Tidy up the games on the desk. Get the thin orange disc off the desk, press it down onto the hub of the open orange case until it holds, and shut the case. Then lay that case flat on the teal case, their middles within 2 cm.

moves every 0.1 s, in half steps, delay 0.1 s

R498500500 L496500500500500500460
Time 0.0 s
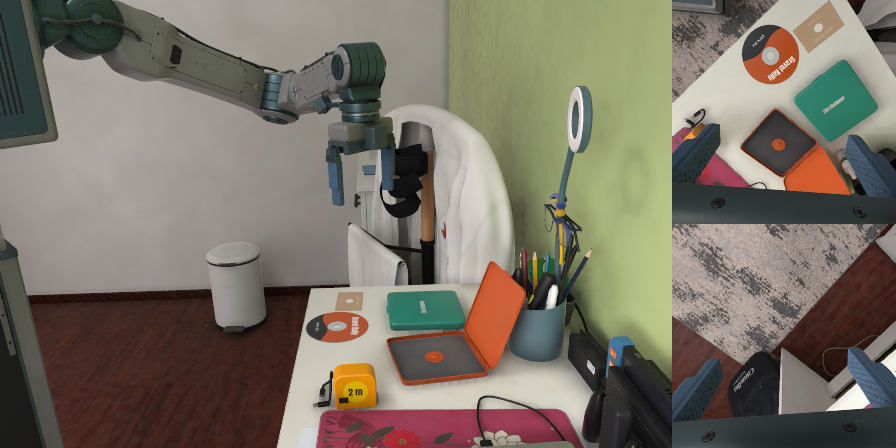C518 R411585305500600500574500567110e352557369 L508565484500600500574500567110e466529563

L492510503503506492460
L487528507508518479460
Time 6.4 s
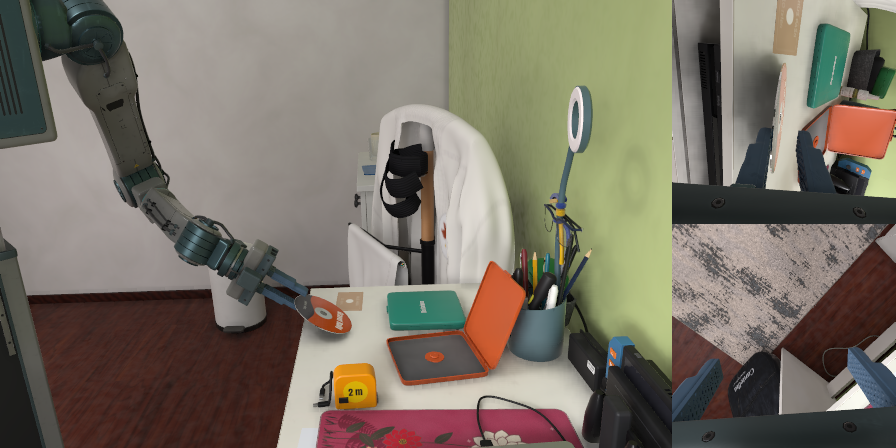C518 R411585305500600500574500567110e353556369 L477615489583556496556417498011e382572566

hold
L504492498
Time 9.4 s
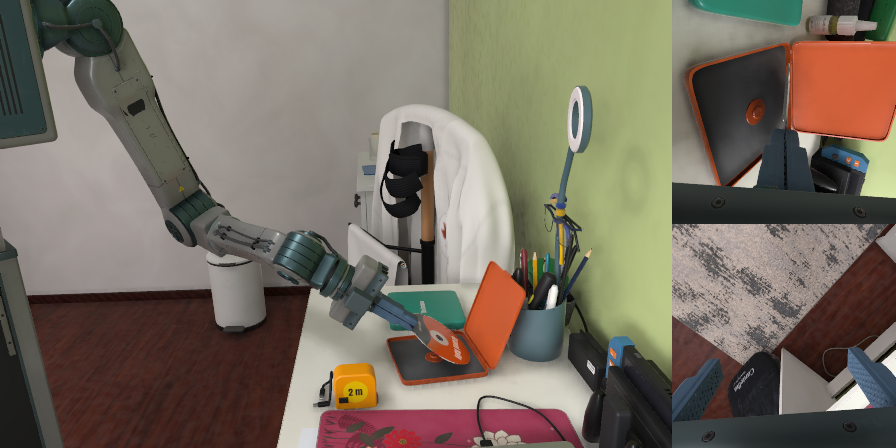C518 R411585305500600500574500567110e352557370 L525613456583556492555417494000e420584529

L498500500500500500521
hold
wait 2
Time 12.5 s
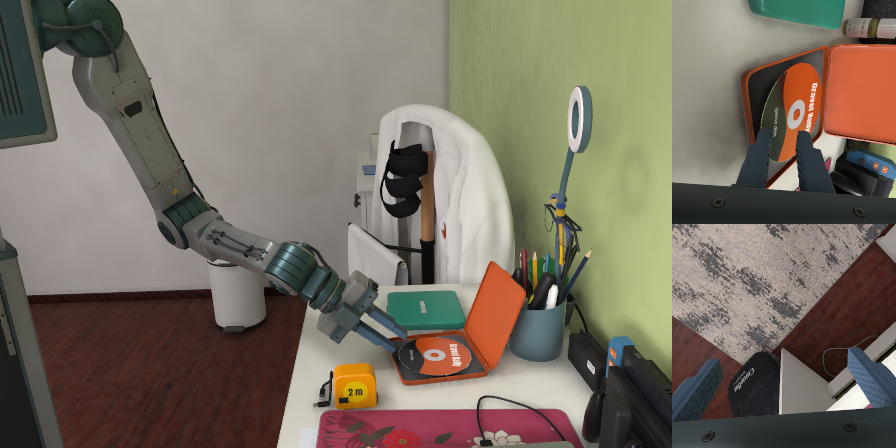C518 R411585305500600500574500567110e352557370 L518621457578562492562422494021e416585529

L514486501455448514500
L524490500451444517500
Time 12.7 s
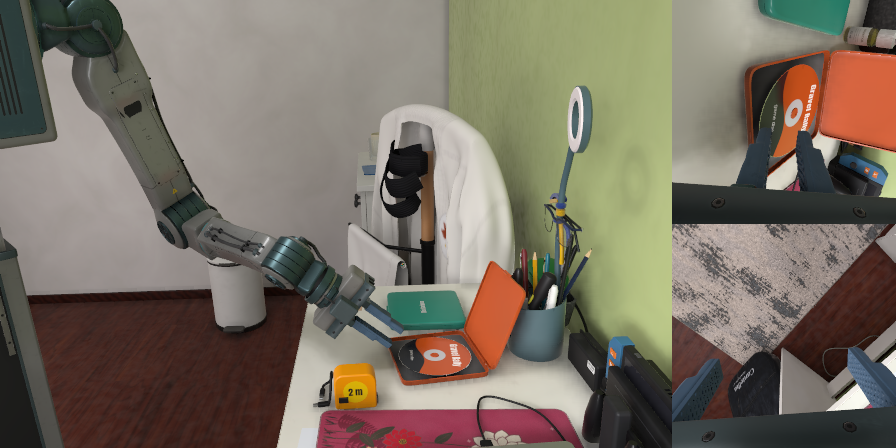C518 R410585305500600500574500567110e352557370 L518619457577564494564423507021e416585529

L530498499449444517500
L534500499449444517500
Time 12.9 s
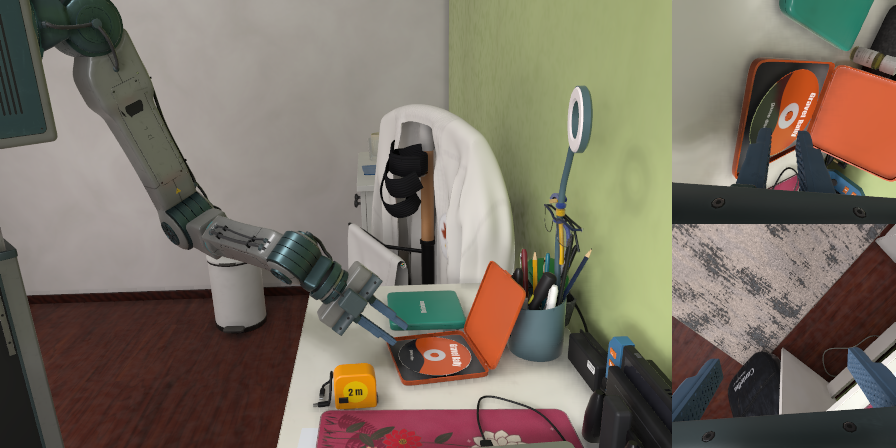C518 R411585305500600500574500567110e352557369 L520618457574567497565429528021e419585527

L536504498449444517500
L538504498449444517500
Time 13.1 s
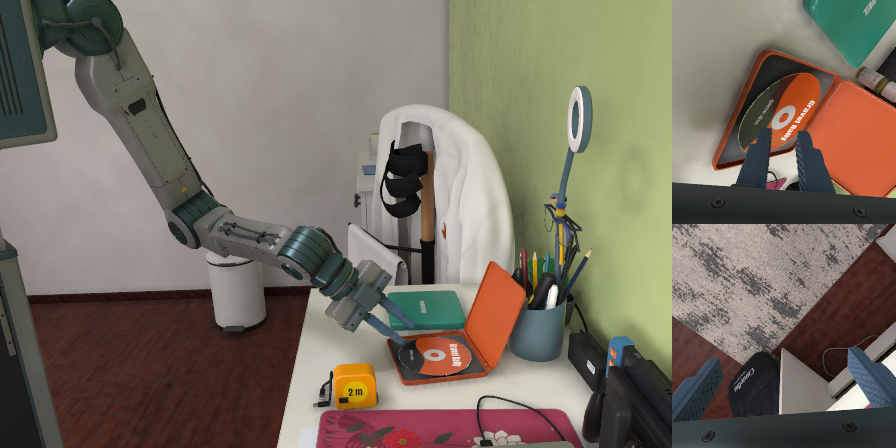C518 R411585305500600500574500567110e352557369 L523618457571570499561439550021e423584525

L538506498449444517500
L538508496449444517500
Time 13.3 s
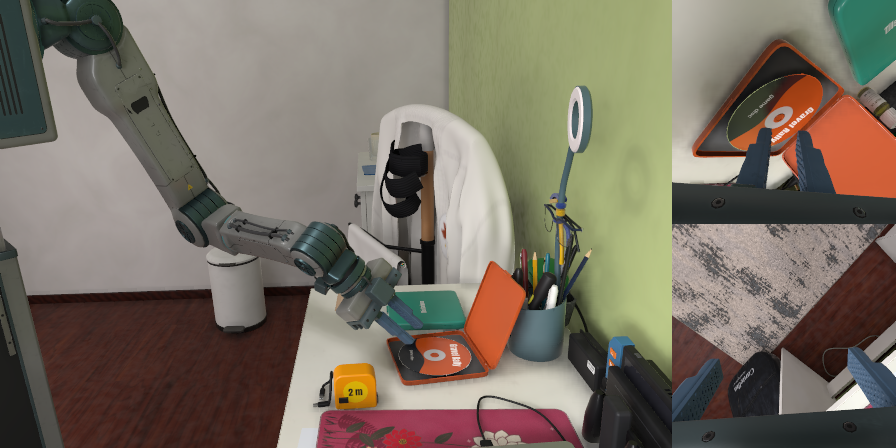C518 R411585305500600500574500567110e352557370 L526618457567574500554451568021e428583523

L536510496449444517500
L532516495451446517500
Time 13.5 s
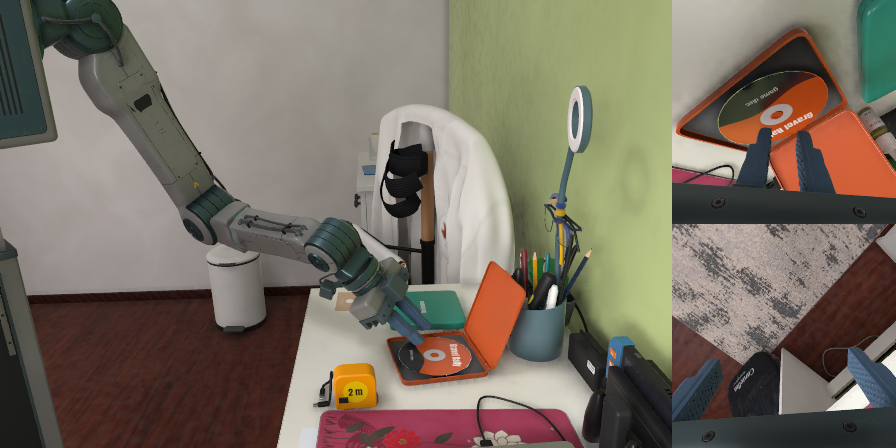C518 R411585305500600500574500567110e352557370 L530619456564577499543465583021e432581522

L526528497453448515500
L520536496459454512500
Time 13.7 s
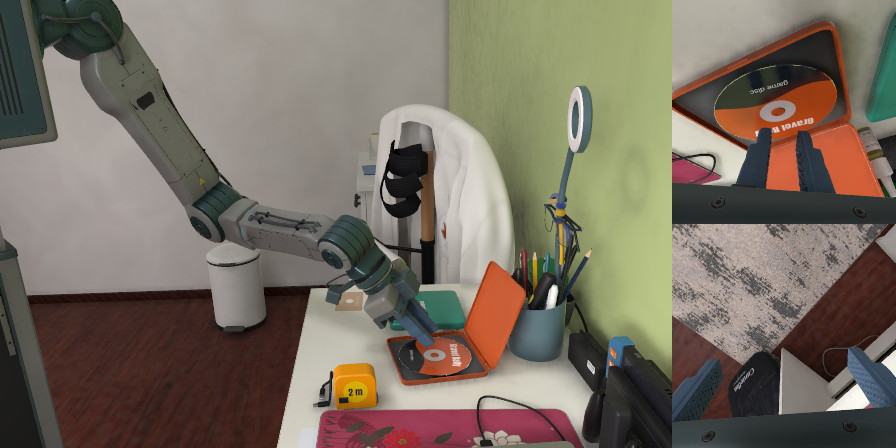C518 R411585305500600500574500567110e352557370 L533620456560580498530480593021e436579521

L510530499473470509500
hold
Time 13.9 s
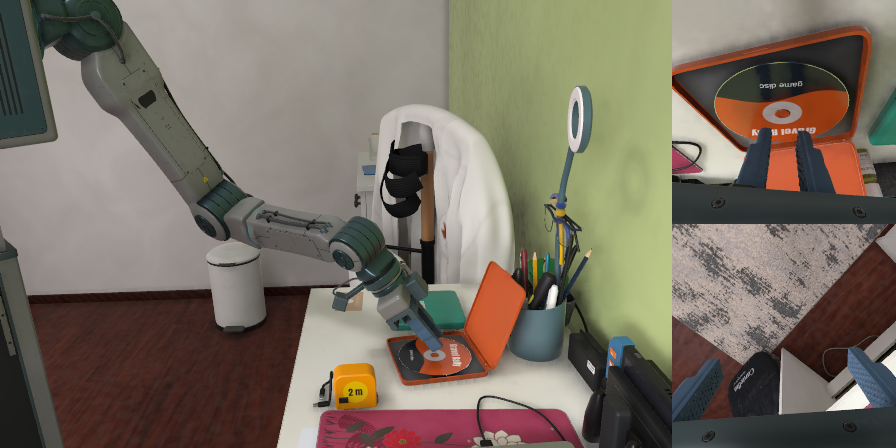C518 R411585305500600500574500567110e352557370 L535623456557582496516494599021e438579520

L498504500
hold
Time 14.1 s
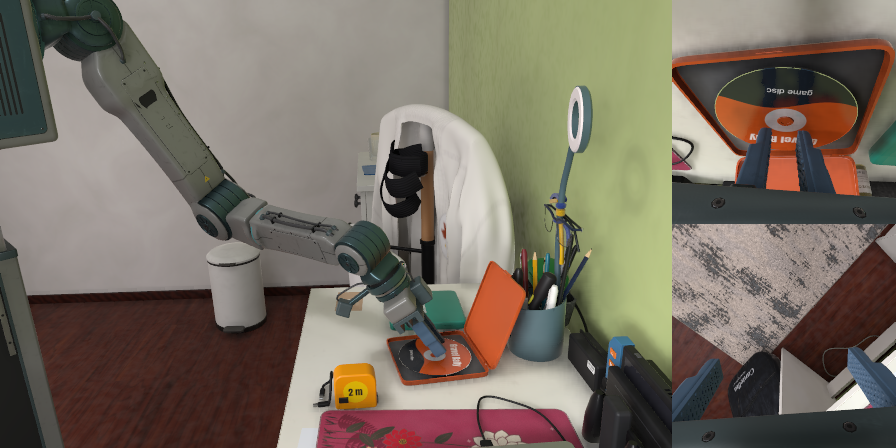C518 R411585305500600500574500567110e352557370 L536625456555583495510500599021e438578520

L496500500500500500500
L498500500
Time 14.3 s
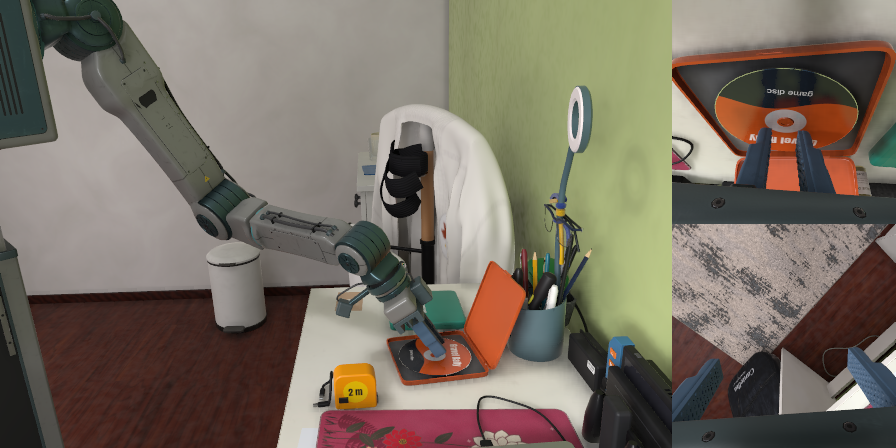C518 R411585305500600500574500567110e352557370 L536625456555583495510500600021e438578520

L496504500
L496508502
